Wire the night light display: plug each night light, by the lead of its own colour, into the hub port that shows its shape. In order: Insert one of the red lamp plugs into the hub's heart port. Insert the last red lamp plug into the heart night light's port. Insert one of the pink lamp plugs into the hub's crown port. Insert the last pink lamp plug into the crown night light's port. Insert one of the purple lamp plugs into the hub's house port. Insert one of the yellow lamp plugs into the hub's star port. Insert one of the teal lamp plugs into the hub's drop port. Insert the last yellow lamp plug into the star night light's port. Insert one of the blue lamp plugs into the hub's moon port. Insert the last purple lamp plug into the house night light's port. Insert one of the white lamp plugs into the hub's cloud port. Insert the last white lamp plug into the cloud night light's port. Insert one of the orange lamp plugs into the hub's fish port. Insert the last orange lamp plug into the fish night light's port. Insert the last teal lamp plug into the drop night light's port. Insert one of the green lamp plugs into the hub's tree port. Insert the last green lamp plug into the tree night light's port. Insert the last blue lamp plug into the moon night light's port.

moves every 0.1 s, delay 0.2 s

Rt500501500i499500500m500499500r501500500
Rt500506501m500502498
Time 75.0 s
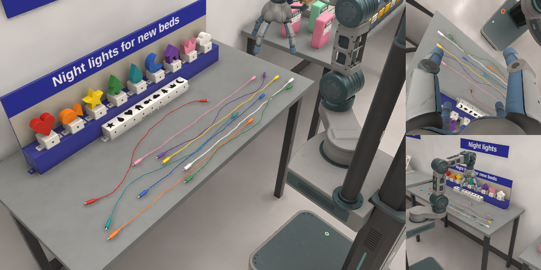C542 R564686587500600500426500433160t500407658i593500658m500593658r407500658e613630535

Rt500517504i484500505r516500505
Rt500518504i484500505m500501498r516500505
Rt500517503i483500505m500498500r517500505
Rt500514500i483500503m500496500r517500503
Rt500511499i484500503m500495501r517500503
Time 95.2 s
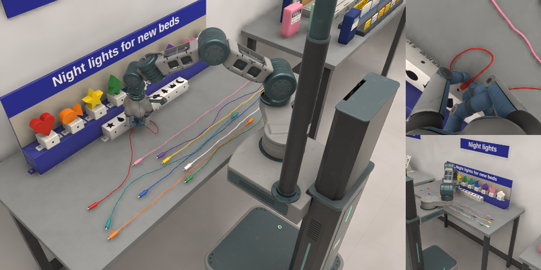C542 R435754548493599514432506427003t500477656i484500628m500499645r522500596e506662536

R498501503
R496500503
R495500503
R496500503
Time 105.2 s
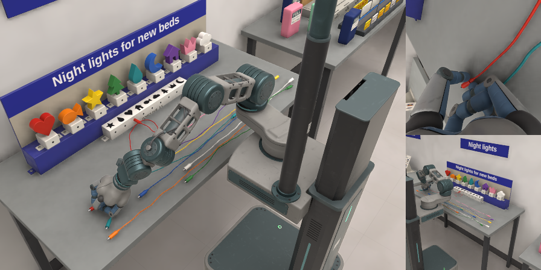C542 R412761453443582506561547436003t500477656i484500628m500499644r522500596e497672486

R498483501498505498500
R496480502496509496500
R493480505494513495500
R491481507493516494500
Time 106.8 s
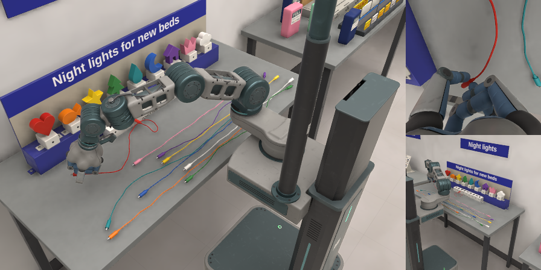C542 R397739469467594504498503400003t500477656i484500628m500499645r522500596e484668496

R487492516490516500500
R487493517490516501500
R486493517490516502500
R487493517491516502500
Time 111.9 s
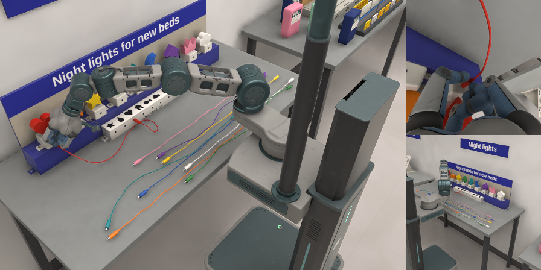C542 R371734498449585491440457433006t500473655i484500627m500498644r522500596e475677517

Rt500491503
Rt500495504
Rt500500503
Rt500501502
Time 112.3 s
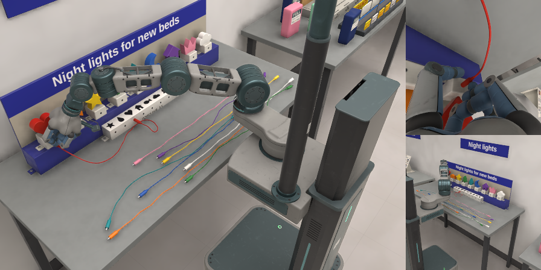C542 R371734499449585491440457433019t500460655i484500627m500498644r522500596e475677517

hold
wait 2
R503496498
R507492495
R513487493502497498500
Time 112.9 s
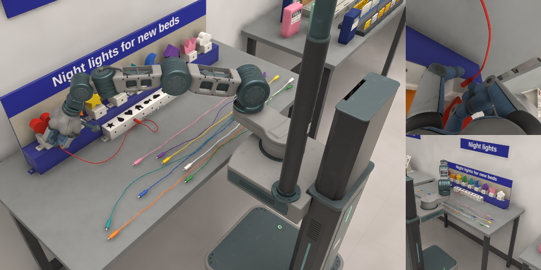C542 R371734498449586491440457433018t500461658i484500627m500498644r522500596e475677517

R519485494503492496500
R523489496505488495500
R525494499507485494500
R525498501507484493500e508494505
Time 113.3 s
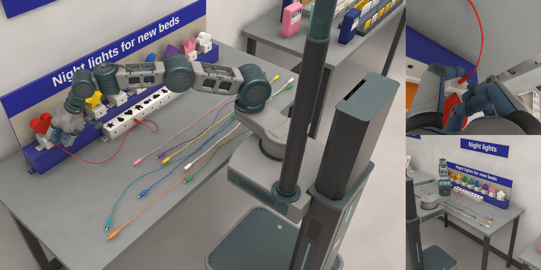C542 R376729496452587490443460428018t500461658i484500627m500498644r522500596e478673517

R525500502508484494500e508495503
R526502503508484494500e508495502
R526504503508483494500
R525506503509483495500
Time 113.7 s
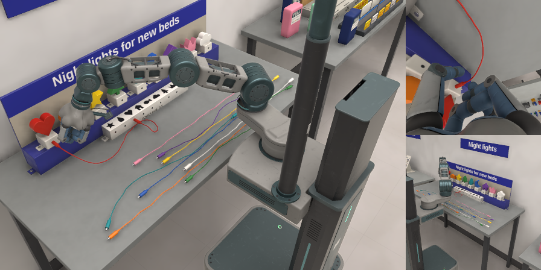C542 R387728496462592490458473413018t500461658i484500627m500498644r522500596e482670519

R525507504509484496500
R526507503509484496500
R526508503510484497500
R525508502510484498500
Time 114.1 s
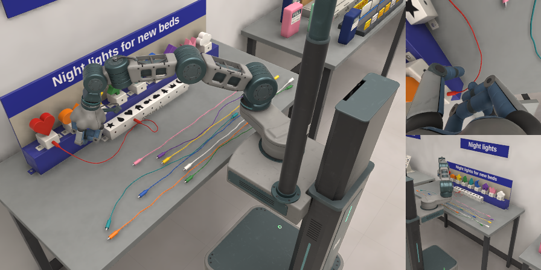C542 R398730497471595493480487403018t500461658i484500627m500498644r522500596e487667519

R525509503510485498500
R525509503510485498500
R525510503510484499500
R526509503510484500500
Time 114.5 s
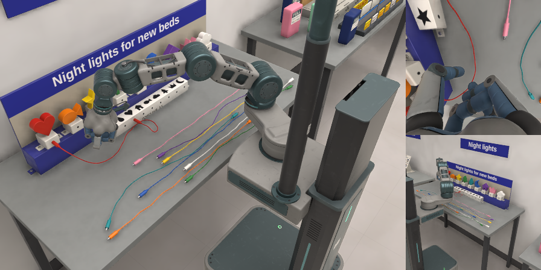C542 R409734498475597501503501400018t500461658i484500627m500498644r522500596e494663517

R526510504510485500500
R525510504510485501500
R525510503510485502500e524494496
R526510503510485502500
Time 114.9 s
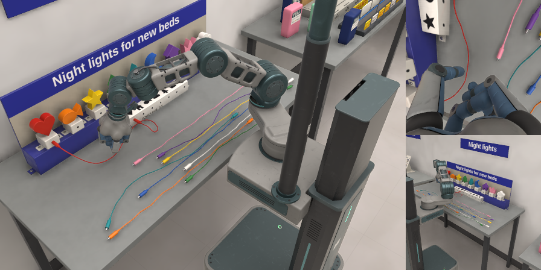C542 R420738499475596509526516405018t500461658i484500627m500498644r522500596e503659515

R526511504509485503500
R525511504509485503500
R525510504509485504500
R523510504508486504500
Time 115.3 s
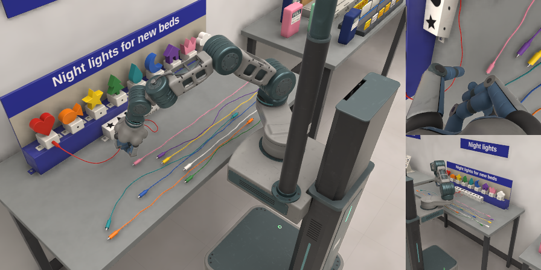C542 R431743501468593516546530417018t500461658i484500627m500498644r522500596e513656514

R521510504506488504500e517490500
R517508503505490503500e511490500
R513507502504492503500e508492500
R509506501503495502500e504495499
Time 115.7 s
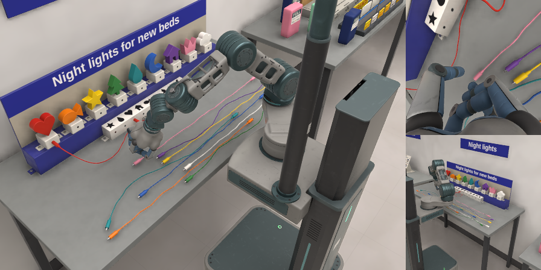C542 R441747502459589520560542432018t500461658i484500627m500498644r522500596e523652513

R505504501502497501500e501497499
R502502501e499497500
Re498497500
hold
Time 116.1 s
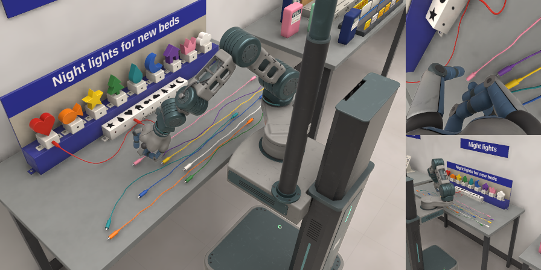C542 R445749503455587520564547440018t500461658i484500627m500498644r522500596e525649513

hold
hold
hold
R499503500
R497508500
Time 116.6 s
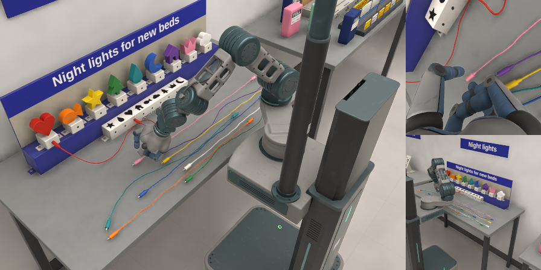C542 R445750503455587520564547440018t500461658i484500627m500498644r522500596e524648513

R495515499499499500500e487505497
R494520499e484506496
R495521499
R498517500500499500500
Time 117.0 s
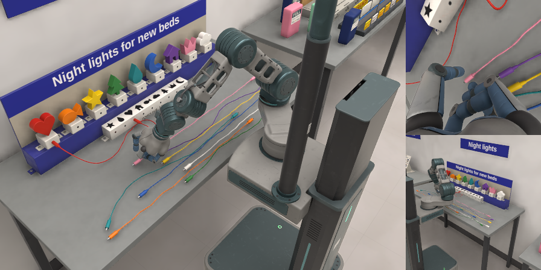C542 R444754503455587519565547440018t500461658i484500627m500498644r522500596e522650512

R500512500
R500507500
R500503500
R500501500
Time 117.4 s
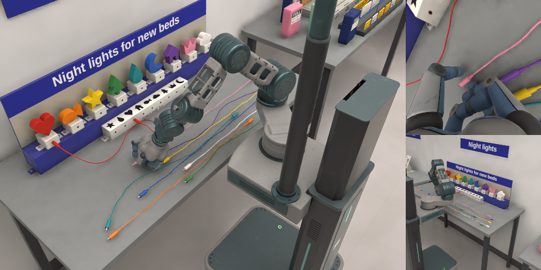C542 R443761503455587519566547441018t500461658i484500627m500498644r522500596e517653511

hold
hold
Rt500511500
Rt500513501
Rt500514500
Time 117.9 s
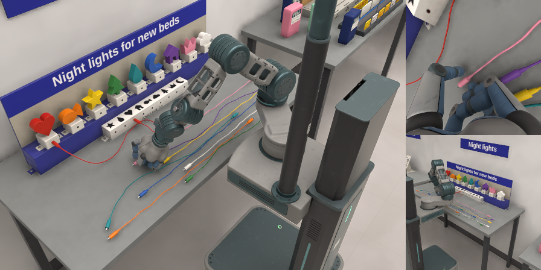C542 R443762503455587519566547441018t500461658i484500627m500498644r522500596e517653511

Rt500509499
Rt500508498
Rt500511497
Rt500515496
